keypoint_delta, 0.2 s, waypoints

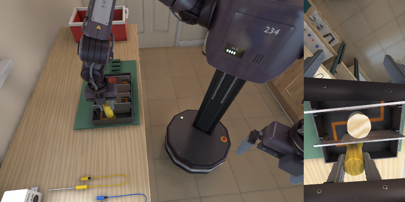R -184 570 389, 0 100 0, 100 0 9, 31. L 271 393 110, 0 100 0, 84 0 -54, 110. Base. Camera 1500, 1 80 59, 100 -1 0

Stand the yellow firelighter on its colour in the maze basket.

R500523500531499502469499497 L500500500501500500501500500 B500500500
